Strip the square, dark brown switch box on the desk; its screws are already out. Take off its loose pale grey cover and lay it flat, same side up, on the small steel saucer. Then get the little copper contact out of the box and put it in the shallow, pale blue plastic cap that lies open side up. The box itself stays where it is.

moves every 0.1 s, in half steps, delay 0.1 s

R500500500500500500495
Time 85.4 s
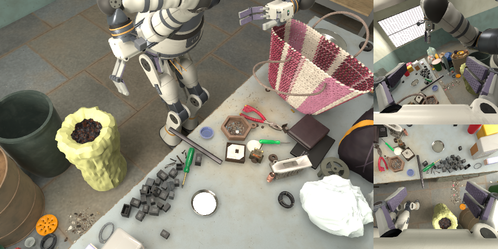C555 R469661399527590466425498434120e508628454 L554658463412507453458537583120e607657558

R501508494498494498500
R502520486495486495489
R504542470485470490500
R507564452476456483484
R514582431469452479500
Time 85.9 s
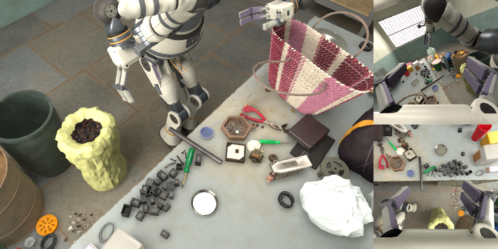C555 R470667396536587465434497425104e506628452 L554658463412507453458537583120e607657558

R520590414461458478495
R530586401457474478500e463520434
R537578392457490478495
R546568387463508477500e501552437
R554558384469520474495e519560448
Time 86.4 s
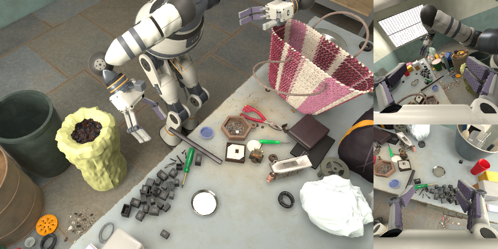C555 R475685376559568456454483413093e496629438 L554658463412507452458537583120e607657558

R564548386480532471500
R576538389491542464495
R589526397502550458500
R600518405509554451494
R612510419520558446500
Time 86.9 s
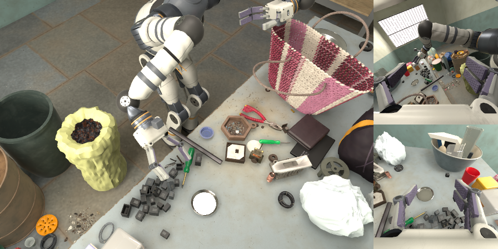C555 R494696347558544431426492433080e502641430 L554658463412507452458537583120e607657558

R620506436528558441495e543502538
R629498457535558436500e538488548
R634496478541558435495e528480548
R635496505549556440500e511466548
R633500529556554445495e483452534
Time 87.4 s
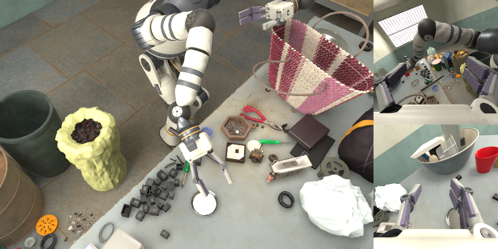C555 R524697335543540419414546477066e511641438 L554658463412507453458537583120e607656558

R628502554559548454500e442438510
R617504577559542466495
R597510598559528480500
R577516614558516492495
R549530626554498505500
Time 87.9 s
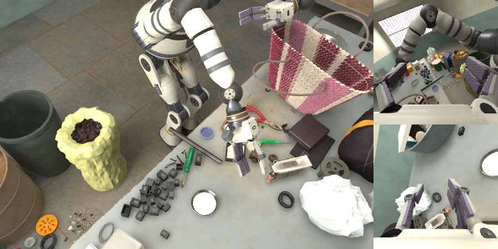C555 R551699352530566431433566534052e499630440 L554658463412507453458537583120e607657558

R520546632548480517500
R487556621535464521500
R461562608523454523500
R445562591513448524500e410510453
R439556572505448523500e389534428
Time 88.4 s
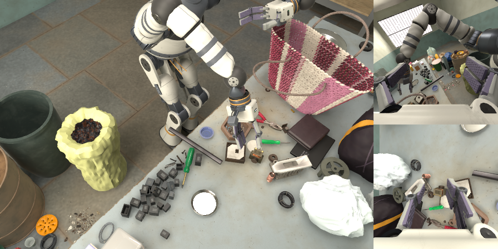C555 R550710380529586459417544534050e486627436 L554658463412507453458537583120e607657558

R445544549499456518500e393548427
R459530533498468512500e424540451
R475522523499480508500e455528472
R488512511
hold
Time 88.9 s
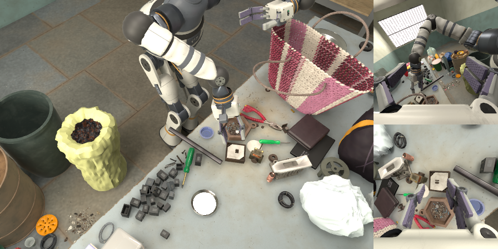C555 R540718390529589466406534509050e467633424 L554658463412507453458537583120e607657558

hold
hold
R505508497501500508474
R509516491502502516500
R518528484504506531500
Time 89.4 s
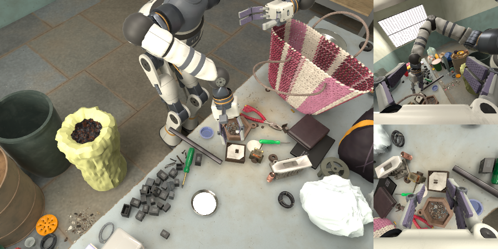C555 R541719389527590467405531509050e467634423 L554658463412507453458537583120e607657558

R525536481504508541500
R527542484504508541500
R524542487504506533500
R513536492501504518500
R507532495501502508500
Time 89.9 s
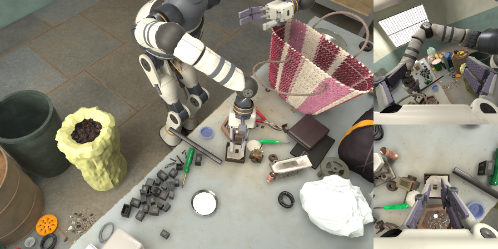C555 R546728386497595470401502515024e489641423 L554658463412507453458537583120e607657558

R500522498
R500516498
R500506500498500500500
hold
hold
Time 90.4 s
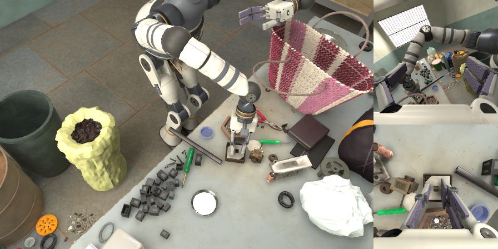C555 R546732385495595469401500516024e493645422 L554658463412507453458537583120e607657558

R500504500500500500484
hold
hold
hold
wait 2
R500500498
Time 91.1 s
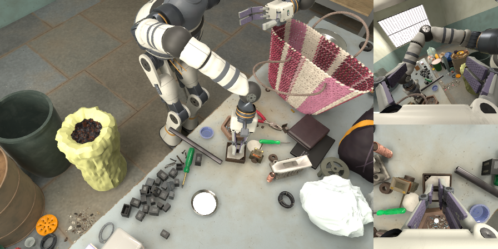C555 R546732386495595469401500516011e493645423 L554658463412507453458537583120e607657558

R500490498500500498496
R498472498
R495444495499496496500
R486424488497490495500
R459434458491480489500e415472488
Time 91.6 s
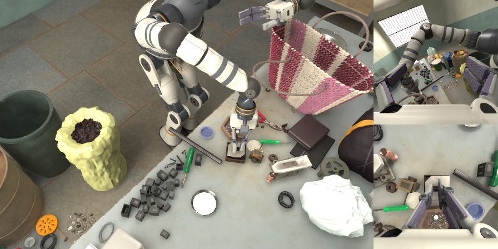C555 R546727385497595469401501515011e491642423 L554658463412507453458537583120e607657558

R432456426488470484500
R411484403486464482500
R405496396486464488500
R407504398486466500500
R411510397486466510500e433546476
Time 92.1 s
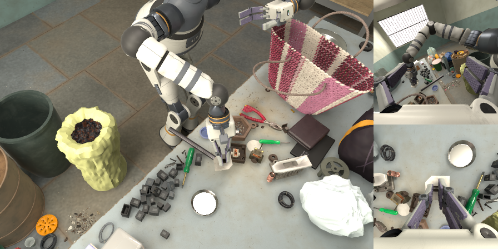C555 R528718366517591462402513488011e465641418 L554658463412507453458537583120e607657558

R420522408490472515500e457548478
R434530422494476515500
R453528445494484513500
R471522464495490509500
R486512482497496506500
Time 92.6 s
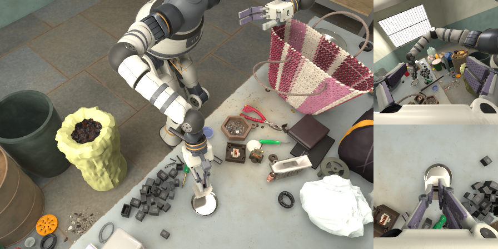C555 R512723347516590460406502467011e455651413 L554658463412507453458537583120e607657558

hold
hold
hold
R500500500
hold
R501506494504500503500
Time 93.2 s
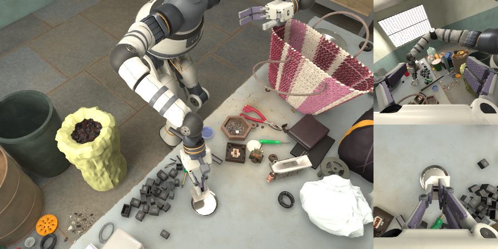C555 R511724346515590459406500466011e455652412 L554658463412507453458537583120e607657558

R502514486510500503500
R505522478515500506500
R508530475517500506500
R507532481514500504500
R504530488
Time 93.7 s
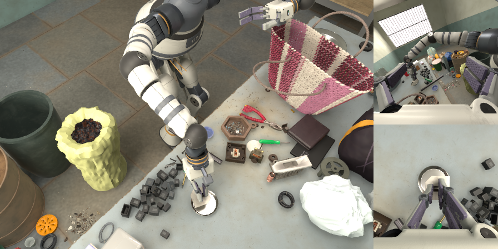C555 R512729342511595469406500466011e462657410 L554658463412507453458537583120e607657558

R501522496
R500514500500500500500
hold
hold
R500500500
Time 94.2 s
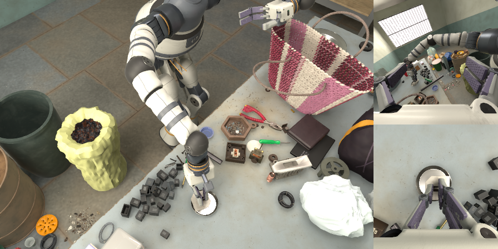C555 R513733341511595471406500466011e466660409 L554658463412507453458537583120e607657558

hold
hold
R500500500500500500511
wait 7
R500480500
R502456502498502498500
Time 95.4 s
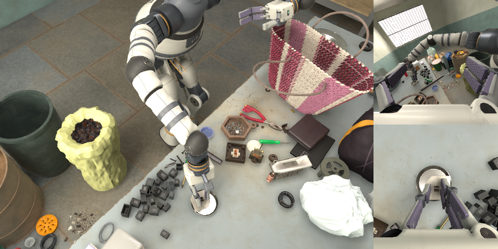C555 R513733341511595471406500466022e466660409 L554658463412507453458537583120e607657558

R510428518497508494500
R521418539496514487512
R539438570495520481500
R554470594495524475500e460450527
R563494612498528473500e474454527
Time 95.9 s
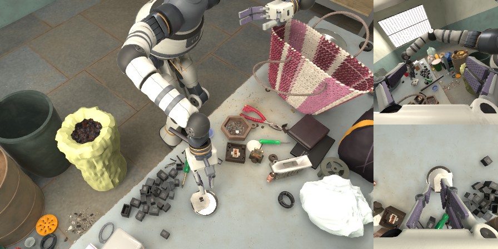C555 R516718347516593467404507473022e460650413 L554658463412507453458537583120e607657558

R565500616502528474500e492456525
R565504616507528477500e513458524
R563508612513528478500
R557516599515526482500
R549520584514520486500
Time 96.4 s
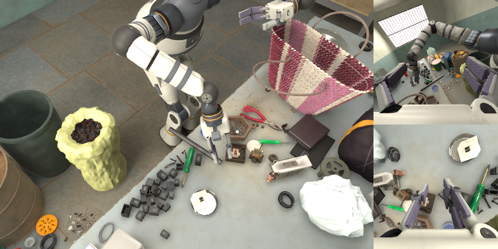C555 R531718374526589463404526496034e459640419 L554659463412507453458537583120e607657558

R534520559512514489500
R521516539509510493500
R509508519
hold
hold
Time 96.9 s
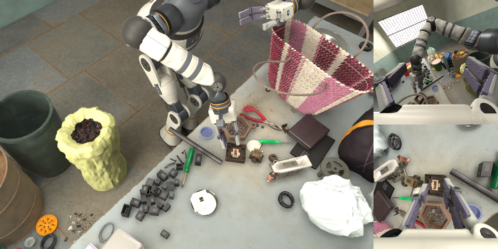C555 R538721387528590466406533510034e466636422 L554658463412507453458537583120e607657558

hold
R505504497505500505483
R511510493513500510500
R518518488525500522500
R522526485534498529500
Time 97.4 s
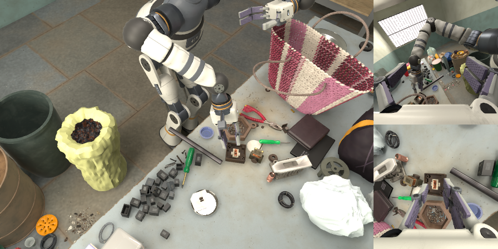C555 R539722387526592469405530511034e468637421 L554658463412507453458537583120e607657558

R526532487538498532500
R526538489536498529500
R519538493525500522500
R513538494516500512500
R507532495507500505500
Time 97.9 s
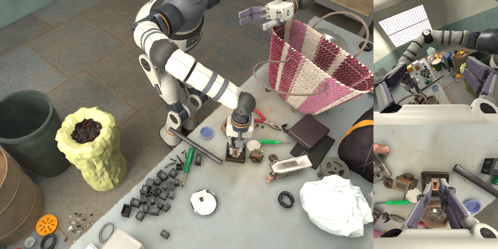C555 R545730384503600497401503515017e486652416 L554659463412507452458537583120e607657558

R502526498502500502500
R500518498
R498512498
R500506498
hold
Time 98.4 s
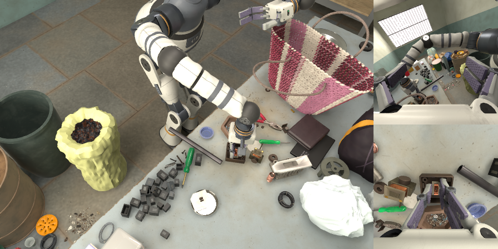C555 R545735384500600500401500515017e490656415 L554658463412507453458537583120e607657558

hold
R500504498500500500491
hold
hold
hold
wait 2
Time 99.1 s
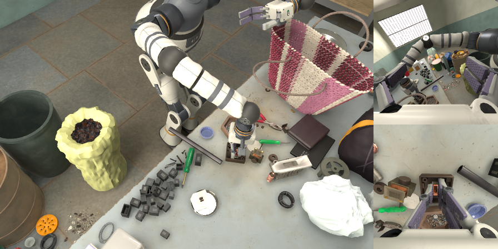C555 R546736384500600500401500515010e490656415 L554658463412507453458537583120e607657558

R500496500
R500482500498500500497
R500458500496496497500
R498430500494490497500
R491418509488476496500
R477424521480458495500e434442511
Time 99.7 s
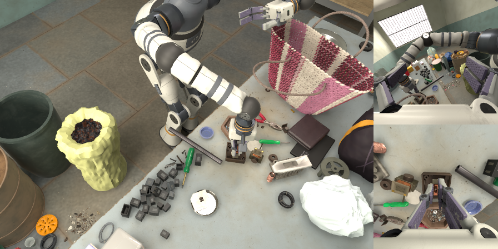C555 R545729384501600498401501512009e488652416 L554658463412507453458537583120e607657558

R463446533473444494500
R454470540468438496500
R452488544468436500500e412468510
R451500546469436506500e416500496
R452502544470434514500e423524485
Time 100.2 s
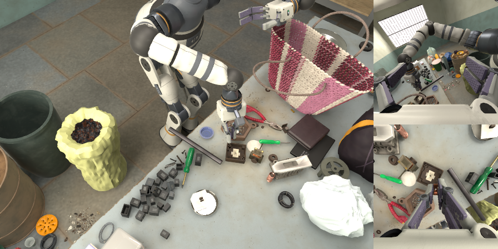C555 R537717391510597478405503469009e469640419 L554658463412507453458537583120e607657558

R453502544473436520500e438538479
R456502540478438529500e459542478
R458506539483440536500e481540479
R459514535488442543500e497540479
R459520535492444545500e508532483
